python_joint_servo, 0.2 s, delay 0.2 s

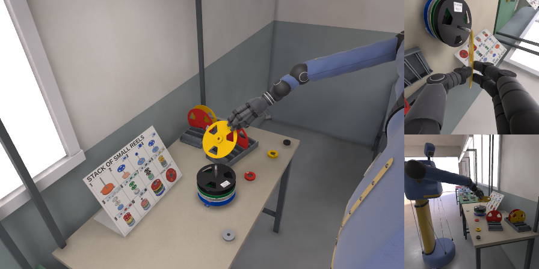R joints 100 88 -116 125 -23 4 59, 683 -369 305, 56 60 -57, 16 60 79, 0, tips 0 -9 176, 15 9 178, -15 9 177. Torso joints 839. Base. Camera 208 611 1040, 45 -68 -58, -85 -52 -4
arm.servo_j([1.742, 1.532, -2.020, 2.175, -0.396, 0.066, 1.031])
arm.gripper.move(0.000)
arm.move_thumb(0.000, -0.009, 0.176)
arm.move_index(0.015, 0.009, 0.178)
arm.move_middle(-0.015, 0.009, 0.177)
torso.move(0.839)
base.move(0.000, 0.000, 0.000)

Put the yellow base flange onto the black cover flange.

arm.servo_j([1.482, 1.481, -2.178, 2.127, 0.292, 0.234, 1.025])
arm.move_thumb(0.000, 0.019, 0.159)
arm.move_index(0.015, -0.013, 0.166)
arm.move_middle(-0.015, -0.012, 0.167)
